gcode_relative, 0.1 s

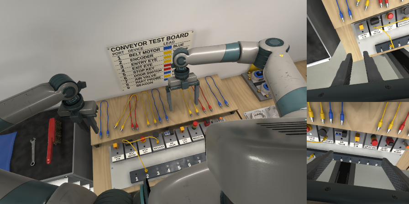R 494 -88 1125, -38 0 -93, 0 -100 0, 128. L 428 361 1209, -16 3 -99, -17 -99 0, 30. Base. Camera 78 122 1861, 54 -7 -84, -23 -97 -6

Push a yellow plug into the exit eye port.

T1 G91 G1 X3.1 Y7.3 Z-5.8 A0.0 B0.0 C0.0 S88.0
